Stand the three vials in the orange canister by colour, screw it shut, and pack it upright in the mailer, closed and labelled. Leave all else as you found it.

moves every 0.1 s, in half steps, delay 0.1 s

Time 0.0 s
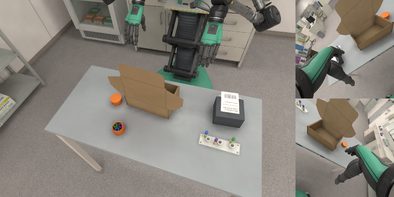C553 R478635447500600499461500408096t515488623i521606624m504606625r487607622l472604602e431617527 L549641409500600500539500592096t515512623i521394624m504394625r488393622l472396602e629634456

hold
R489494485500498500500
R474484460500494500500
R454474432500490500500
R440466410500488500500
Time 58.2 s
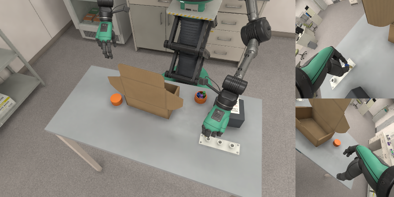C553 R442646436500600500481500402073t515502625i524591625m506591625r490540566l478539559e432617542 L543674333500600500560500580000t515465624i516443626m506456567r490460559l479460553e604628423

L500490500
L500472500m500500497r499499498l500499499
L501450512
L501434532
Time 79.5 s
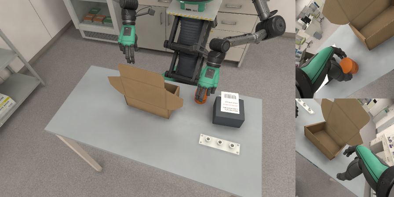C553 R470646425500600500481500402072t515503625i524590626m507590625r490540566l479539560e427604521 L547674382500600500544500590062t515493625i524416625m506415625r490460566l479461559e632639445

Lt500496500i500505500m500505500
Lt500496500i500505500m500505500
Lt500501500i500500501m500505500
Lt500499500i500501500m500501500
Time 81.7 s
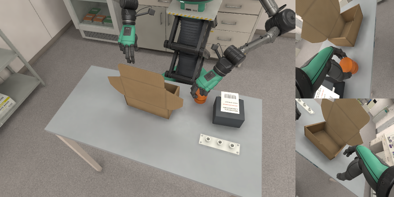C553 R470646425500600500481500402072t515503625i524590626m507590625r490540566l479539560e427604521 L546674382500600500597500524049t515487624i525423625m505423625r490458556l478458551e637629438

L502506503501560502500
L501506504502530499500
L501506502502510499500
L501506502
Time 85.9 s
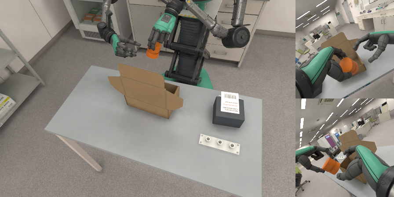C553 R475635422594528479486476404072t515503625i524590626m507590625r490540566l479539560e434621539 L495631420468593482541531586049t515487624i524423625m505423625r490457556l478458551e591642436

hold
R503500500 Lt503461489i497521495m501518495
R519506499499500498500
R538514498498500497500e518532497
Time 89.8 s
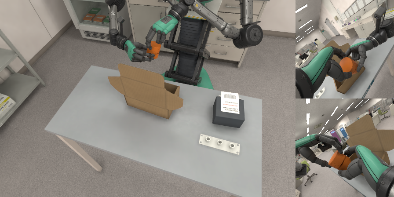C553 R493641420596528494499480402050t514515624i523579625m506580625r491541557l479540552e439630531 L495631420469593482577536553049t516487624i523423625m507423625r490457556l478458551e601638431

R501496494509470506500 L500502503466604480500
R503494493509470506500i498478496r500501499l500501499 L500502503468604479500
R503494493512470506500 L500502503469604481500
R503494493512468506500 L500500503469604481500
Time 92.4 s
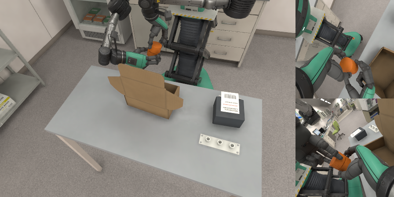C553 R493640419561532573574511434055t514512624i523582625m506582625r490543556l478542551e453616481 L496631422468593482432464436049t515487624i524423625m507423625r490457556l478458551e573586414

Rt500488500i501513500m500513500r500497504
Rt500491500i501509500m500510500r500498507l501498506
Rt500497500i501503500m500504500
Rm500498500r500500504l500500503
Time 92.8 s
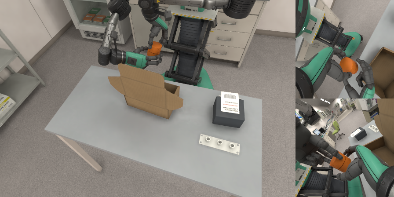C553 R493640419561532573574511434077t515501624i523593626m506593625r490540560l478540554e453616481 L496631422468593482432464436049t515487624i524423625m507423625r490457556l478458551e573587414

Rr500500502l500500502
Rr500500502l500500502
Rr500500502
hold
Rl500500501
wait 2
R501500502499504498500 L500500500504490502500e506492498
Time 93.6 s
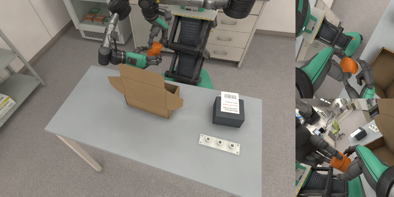C553 R493640419561532573574511434075t515502624i524592626m506592625r490540566l478539559e453616481 L496631422468593482432464436049t515487624i524423625m507423625r490457556l478458551e573587414

R498498501496512498500 L500500503509470506500e518486494
R497500502493520497500 L500498503517448510500
R496500505491528494500 L500498503523428515500
R495500506490532493500 L498500501527418517500
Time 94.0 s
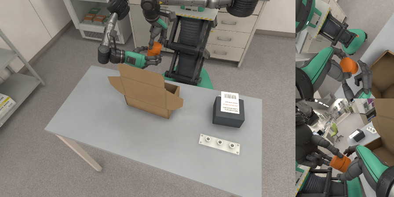C553 R493640419566533568569509428075t515502624i524592626m506592625r490540566l478539560e450618486 L496631422468593481446466423049t515487624i524423625m507423625r490457556l478458551e576585413

R495498506488534494500 L498498501530414518500
R496498505488534494500 L498496501530414518500
R497500507488536494500 L500498500528414519500
R496500508490536493500e474516573 L500498500528414519500e580522499
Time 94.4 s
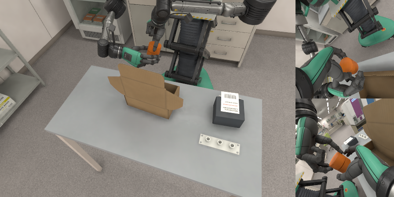C553 R493640419581534548551500414075t515502624i524592626m506592625r490540566l478539560e443624500 L495631422469593482502482402049t515487624i524423625m507423625r490457556l478458551e589593411

R496500508490534493500e477512571 L498498501528414519500
R496500508488534494500 L499498498528414519500
R497500507488534494500 L499500498528414519500
R499500508488534494500 L499498498528414519500
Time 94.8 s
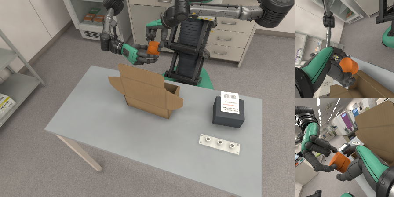C553 R493640419591533525529491405075t515502624i524592626m506592625r490540566l478539560e439626514 L495631422468593482559504419049t515487624i524423625m507423625r490457556l478458551e605596411

R500502507489532491500 L500498500527416517500
R500502507488532494500 L501498502529418516500e537520513
R500502507488534494500 L500498500529416516500e522546514
R500502507488532494500 L499498498527420517500
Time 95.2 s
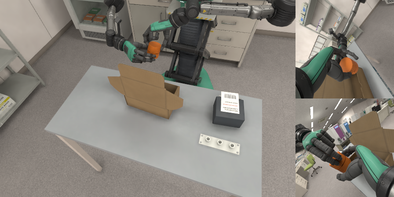C553 R493640420595530500506482402075t515502624i524592626m506592625r490540566l478539560e438629527 L495631421468593482591524467049t515487624i524423625m507423625r490457556l478458551e615598413

R500504507493526493500 L499498498521430515500t505456486m499521493
R500500503495518496500 L499496498515450511500
R501500502496510498500 L499498498509474506500
hold
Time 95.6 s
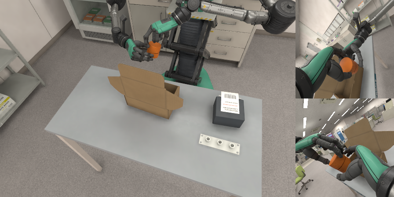C553 R493640420595526481487476404075t515502624i524592626m506592625r490540566l478539560e440631536 L495631421468593482592535516049t516487624i524423625m506423625r490457556l478458551e615607415

hold
hold
Rt500504500i500499500m500498500
Rt500506500i500496500m500495500
Rt500506500
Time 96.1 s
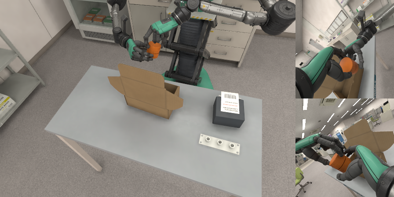C553 R493640420594525479485475404073t515503624i524592626m506591625r490540566l478539560e440632536 L495631421468593483591535520049t516487624i524423625m506424625r490457556l478458551e615608415

Rt500506500i500496500m500495500
Rt500506500i500496500m500495500
Ri500496500m500495500
Rt500505500i500496500m500495500
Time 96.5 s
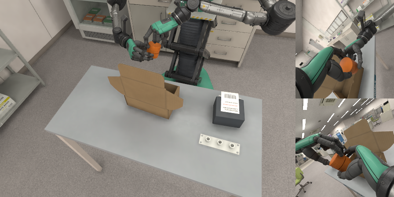C553 R493640420594525479485475404060t515511624i524586626m506584625r490540566l478539560e440632536 L495631421468593483591535520049t516487624i524423625m506424625r490457556l478458551e615608415

Rt500499500i500495500m500495500
Rt500499500m500495500
Ri500495500m501500500
Ri500495500
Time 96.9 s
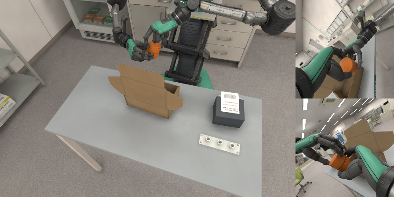C553 R493640420594525479485475404055t515510624i524581626m506580626r490540566l478539560e440632536 L495631421468593483591535520049t516487624i524423625m506424625r490457556l478458551e615608415

Ri500495500 Lt503456486
Rt500507500i500497499m500496499
Rt501524497i499490498m499488497r500500498l501500498
Rt503539491i498482497m499481495r500500497
Rt504543488i498478496m499480494l501500497
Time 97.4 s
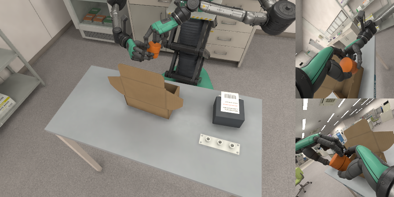C553 R493640420595525479485475404051t515513624i524579625m506579625r490540565l479539559e440632536 L495631421468593483591535520049t516487624i524423625m506423625r490457556l478458551e615608415

Rt504543487i498477495m499479494r500500497
Ri498477495m499479494r500500497l501500498
Rl500500498
Rt504543486r500500497l500500498
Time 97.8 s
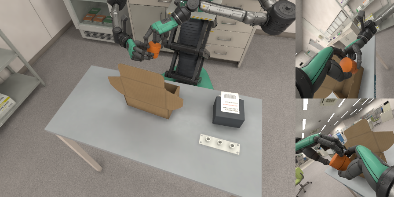C553 R493640420595525479485475404049t515513624i523578625m506578625r490540561l479539556e440632536 L495631421468593483591535520049t515487624i524423625m506423625r490457556l478458551e615608415

L501498502497502500500
R499498498503494500500r500500497l500501498 L501498502492518496500
R500498497504486502500 L501498502486542491500
R499498496508480504500 L501500502479564485500e507448490
R498498494508478504500r500501498l500501498 L501500502474578484500
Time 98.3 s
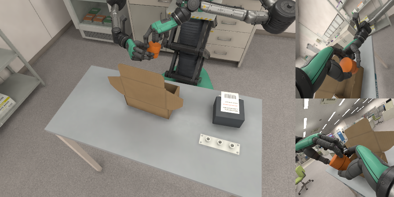C553 R493640420595526484490476403049t515514624i523578625m506578625r490540558l479540553e440631534 L495631421468593482594533506049t516487624i524423625m506423625r490457556l478458551e616605415

R498496494509476506500 L501498502474584484500
R499496496509474506500 L502500503474584484500
R499496496509474506500t504543486r499501499l500501499 L502500503473588483500
R500496493509472506500 L502500503469592481500
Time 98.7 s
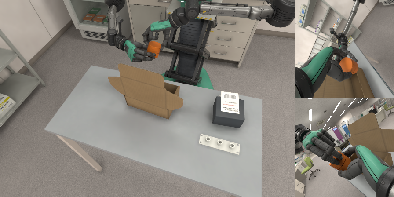C553 R493640420596530501506482402049t515514624i523578625m506578625r491541557l478541551e439629526 L495631421468593482585520451049t516487624i524423625m506423625r490457556l478458551e613597412

R500494493511472505500e497484445 L502500503469596481500
R501494494512470506500r500502500 L502500503468598479500
R499496496509472506500 L502500503469594481500e418472495
R501496494508476504500 L502498503474580484500t502456486
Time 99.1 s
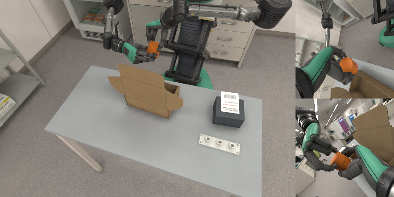C553 R493640420592532521526489404049t514514624i523578625m506578625r490542556l478542551e438627516 L495631422468593482539495408049t516487624i524423625m506424625r490457556l478458551e599596411

R500496497505484504500 L504500502481558487500
L504500502490530493500
R500496500501496502500
hold
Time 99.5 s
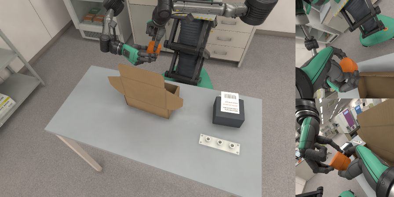C553 R493640419588533533537493407049t515513625i523578625m506578625r490543556l478542551e440625509 L495631422468593482497480402049t516487624i524423625m506424625r490457556l478458551e588592411

hold
R499498498501496502500 L500500500494520495500
R500498497504490502500 L503502500486544491500
R500498497505482504500 L503500500478568486500
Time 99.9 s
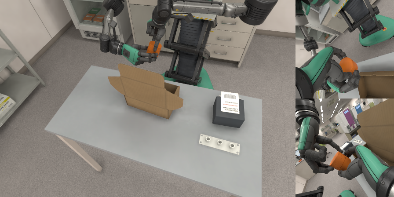C553 R493640419588534535539494408049t515513625i523578625m506578625r490543556l478542551e440625508 L496631422468593482493479403049t516487624i524423625m506424625r490457556l478458551e587592411

R502498496507478503500 L503502500473580483500e442468512
R501496494508478504500 L502500499470588482500
R502496496508478504500 L503500498472588481500e446448517
R502496496505480504500 L504500499476576483500
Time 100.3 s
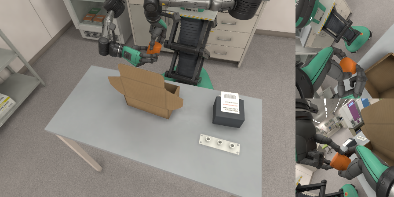C553 R493640419582533547550499413049t515513625i523578625m506578625r490543556l478542551e442624501 L496631422467593482444465424049t516488624i524423625m506424625r490457556l478458551e576586413

R502496499504484502500 L504498499479558485500e472464513
R500498500502490503500 L503500500489534491500t500456486m500520494
hold
L502502499499504498500t496456486m501519494
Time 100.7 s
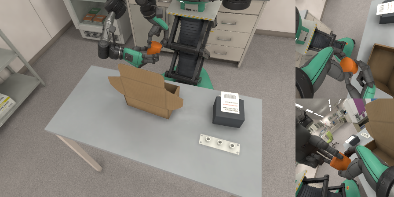C553 R494639419576533556558503419049t515514625i522578625m506578625r490543556l478542551e445622495 L496631422468593482417463459049t520488624i523423625m505425625r490457556l478458551e570580416

hold
hold
R498498501501494502500 L503500498495516496500t495456486i498522495
R500498500504490502500t503543486 L503500498490530493500e490476507
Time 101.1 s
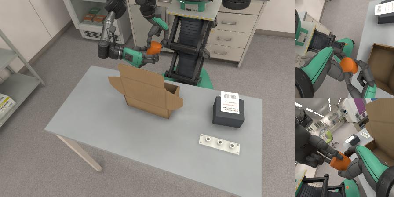C553 R494639419576534556558503419049t515514625i522578625m506578625r490543556l478542551e445622495 L496631422468593482416463460049t519488624i523423625m506425625r490457556l478458551e570580416

R500498500504488502500 L503500498486538491500e490462510
R501498502504488502500 L503500500487536492500t494456486i499522495
L503502500491524494500
R500498503501492502500 L502500499495512496500t490456486
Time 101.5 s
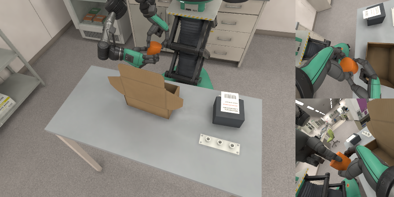C553 R494639418573533560562505422049t515514625i522578625m506578625r490543556l478542551e446621491 L496631422468593482408465481049t521488624i522423625m505425625r490457556l478458551e569575417

hold
Lt488455486
hold
Rt501523496i500489499m499489498 Lt487455485
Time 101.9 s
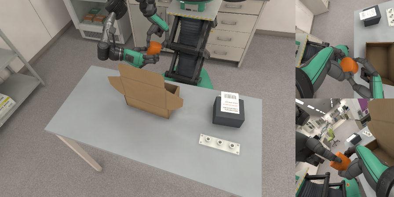C553 R494639418573533560562505422049t515513625i522578625m506578625r490543556l478542551e446620491 L496631422468593482407465485049t522488624i523423625m505425625r490457556l478458551e568574417

Rt501500500i500499500m500499500
Rt500499500i500501500m500501500
Rt500499500i500502500m500502500 Lt491456485
Ri500503500m500503500 Lt505460488m500524492
